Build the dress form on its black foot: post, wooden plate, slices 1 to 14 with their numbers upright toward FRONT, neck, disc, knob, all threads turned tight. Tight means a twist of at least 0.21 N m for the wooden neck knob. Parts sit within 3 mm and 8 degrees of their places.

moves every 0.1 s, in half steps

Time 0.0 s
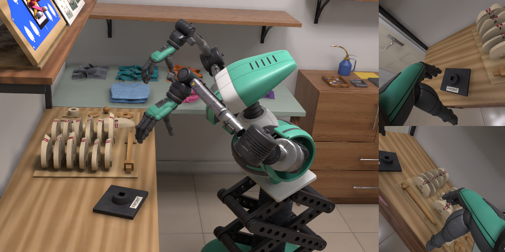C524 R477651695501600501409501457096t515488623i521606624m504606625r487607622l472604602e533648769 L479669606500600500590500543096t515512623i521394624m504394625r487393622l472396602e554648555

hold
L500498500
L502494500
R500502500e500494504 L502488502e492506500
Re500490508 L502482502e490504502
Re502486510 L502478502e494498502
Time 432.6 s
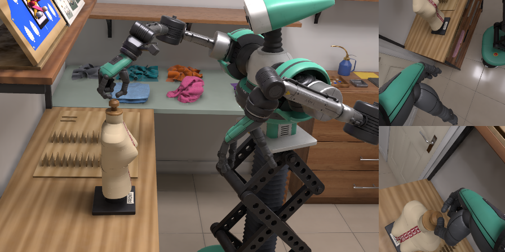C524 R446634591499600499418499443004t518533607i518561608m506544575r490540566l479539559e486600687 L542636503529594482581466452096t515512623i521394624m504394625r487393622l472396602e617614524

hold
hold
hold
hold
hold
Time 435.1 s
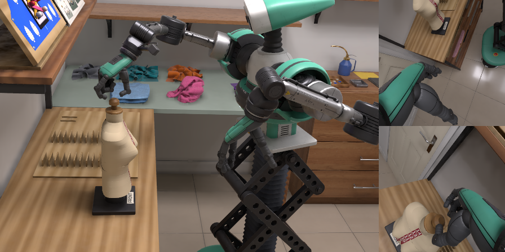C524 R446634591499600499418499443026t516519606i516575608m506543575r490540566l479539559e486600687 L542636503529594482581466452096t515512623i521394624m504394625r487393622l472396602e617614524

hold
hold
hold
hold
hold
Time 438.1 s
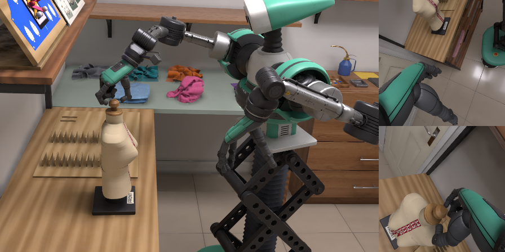C524 R446639593495600507418500443026t516519606i516575608m506543575r490540566l479539559e486600687 L542636503529594482581466452096t515512623i521394624m504394625r487393622l472396602e617614524

hold
hold
hold
hold
hold
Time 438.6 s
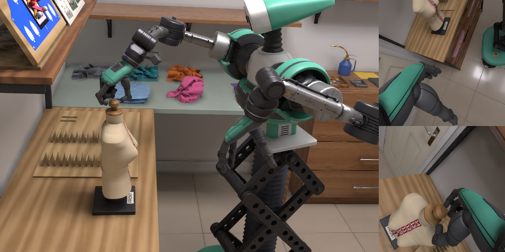C524 R446639593495600507418500443026t516519606i516575608m506543575r490540566l479539559e486600687 L542636503529594482581466452096t515512623i521394624m504394625r487393622l472396602e617614524

hold
hold
hold
hold
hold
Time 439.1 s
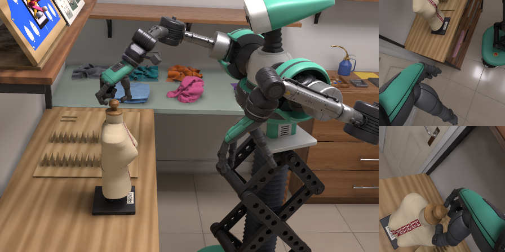C524 R446639593495600507418500443026t516519606i516575608m506543575r490540566l479539559e486600687 L542636503529594482581466452096t515512623i521394624m504394625r487393622l472396602e617614524

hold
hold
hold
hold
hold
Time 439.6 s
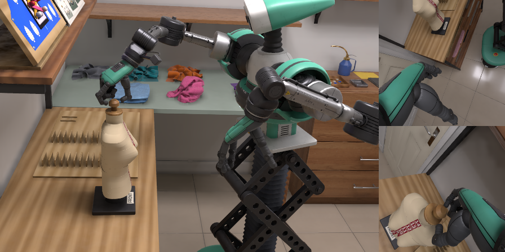C524 R446639593495600507418500443026t516519606i516575608m506543575r490540566l479539559e486600687 L542636503529594482581466452096t515512623i521394624m504394625r487393622l472396602e617614524

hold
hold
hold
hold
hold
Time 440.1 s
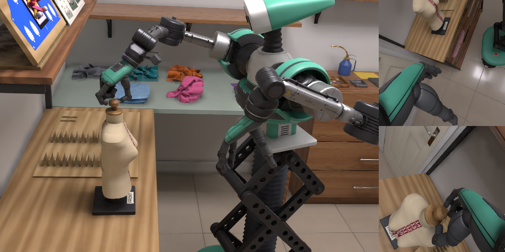C524 R446639593495600507418500443026t516519606i516575608m506543575r490540566l479539559e486600687 L542636503529594482581466452096t515512623i521394624m504394625r487393622l472396602e617614524

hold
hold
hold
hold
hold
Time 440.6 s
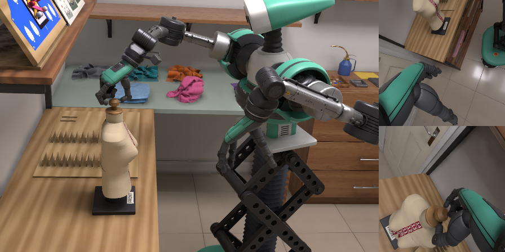C524 R446639593495600507418500443026t516519606i516575608m506543575r490540566l479539559e486600687 L542636503529594482581466452096t515512623i521394624m504394625r487393622l472396602e617614524

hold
R500502500
R500506500t500502500i500497500
Rt501505500i501495500
Ri501495500
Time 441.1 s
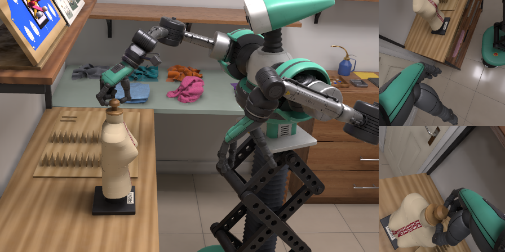C524 R446640593495600507418500443021t516521606i517572608m506543574r490540566l479539559e485601687 L542636503529594482581466452096t515512623i521394624m504394625r487393622l472396602e617614524

Ri501496500
Ri500498500
hold
Rt500499500i500498500
Rt500502499i501496498m500500498r500500498l500500499
Rt499500500i500499500m500500499r499500500l500499500
R500500498t500501500i500501500m500500501r500500501
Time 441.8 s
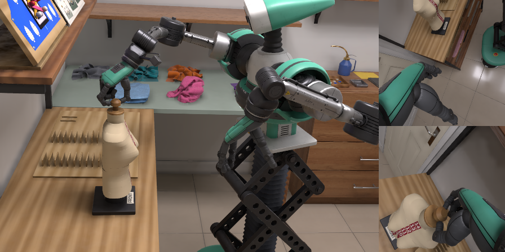C524 R446640593495600507418500443016t517524606i518567607m506544573r490540565l479539559e485601687 L542636503529594482581466452096t515512623i521394624m504394625r487393622l472396602e617614524

R500500494i499502501m500500501r500500501l500500501
R500502492
R500502492
R500504496
R500506498e502496502
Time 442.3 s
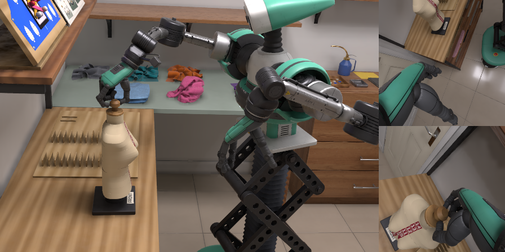C524 R446641591495600507418500443017t517524606i517569608m506544574r490540566l478539560e486601685 L542636503529594482581466452096t515512623i521394624m504394625r487393622l472396602e617614524

R500506500
R498504500
hold
hold
hold
R502498502t500497500i500503499
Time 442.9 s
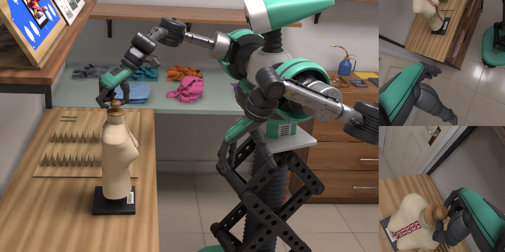C524 R446642591495600507418500443017t517524606i517569608m506543574r490540566l478539560e486601685 L542636503529594482581466452096t515512623i521394624m504394625r487393622l472396602e617614524

R502496502
R500494500
R500494500i500501500
R500494500
R500494500
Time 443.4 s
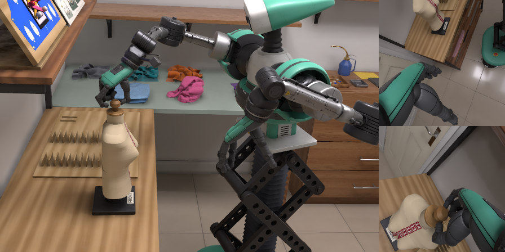C524 R446641591495600507418500443021t517522606i517572607m506544574r490540566l478539560e486600685 L542636503529594482581466452096t515512623i521394624m504394625r487393622l472396602e617614524

R500494500
hold
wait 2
R500498500
R500496500
R500494500
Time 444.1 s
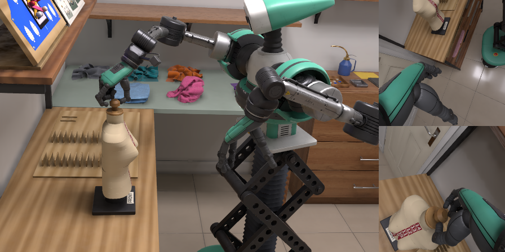C524 R446640591495600507418500443021t517522606i517572607m506544574r490540566l478539560e486600685 L542636503529594482581466452096t515512623i521394624m504394625r487393622l472396602e617614524

hold
hold
Rt500503500i500498500
Rt500502500
Rt500508498i501492498m500500498r500500498l501500498
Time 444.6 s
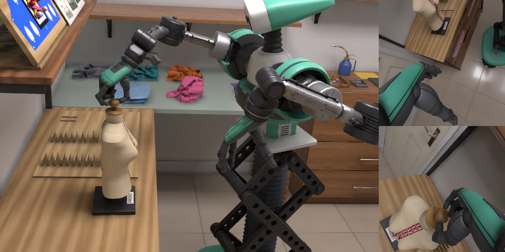C524 R446639591495600507418500443019t517523606i517571607m506544574r490540566l478539560e486600685 L542636503529594482581466452096t515512623i521394624m504394625r487393622l472396602e617614524

Rt499500500i500499500m500500501r499500500l501500500
Rt500506498i501494498m500500499r500500499l500500499
R500498502t501507498i501493498m500500497r500500497l500500497
Rl501500497
Rm500500497r500500497
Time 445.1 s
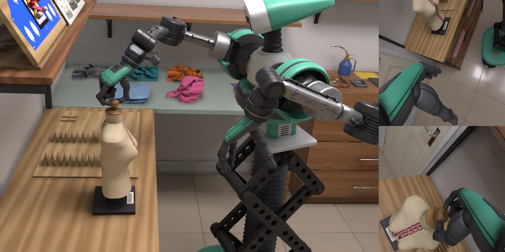C524 R446639592495600507418500443015t517526606i517568607m506544571r490540562l479539556e486600685 L542636503529594482581466452096t515512623i521394624m504394625r487393622l472396602e617614524

Rt501505499i501495499m500500497r500500497l501501498
Rt500503499i500497499m500500497l500500498
Rt500502500i500498500m500500497r500500497l500500498
Rm500500497r500501498l500501498
R500500500t500501500i500499500m500500499r500502500l500501500
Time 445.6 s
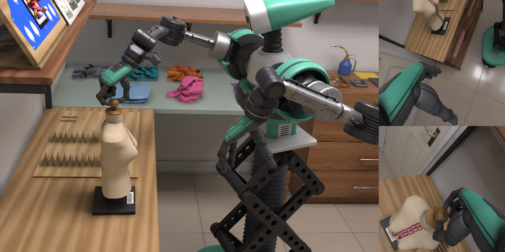C524 R446639592495600507418500443016t517525607i517568608m506544566r490541559l479540553e486600685 L542636503529594482581466452096t515512623i521394624m504394625r487393622l472396602e617614524

R500504500m500500502r500501502
R500506500t500500499m500500503l500500502
R500506500i500499500m500500504r500499503l500499502
R500506500l500499502
Rm500500502r500500502l501499502
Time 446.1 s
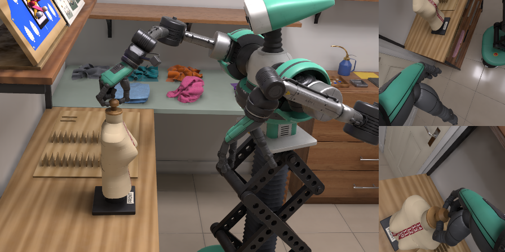C524 R446640591495600507418500443016t517525606i517569608m506544570r490540563l478539556e486600685 L542636503529594482581466452096t515512623i521394624m504394625r487393622l472396602e617614524

Rt500500501m500500502
Rr500500501
Rr500500501l500500501
Rt500502500i500498499
R498500502t501509497i502491496m500500499r500500499l500501500
Rt501517493i503484492m500500498r500500497l500501498
Rt502524489i504478488m500500497
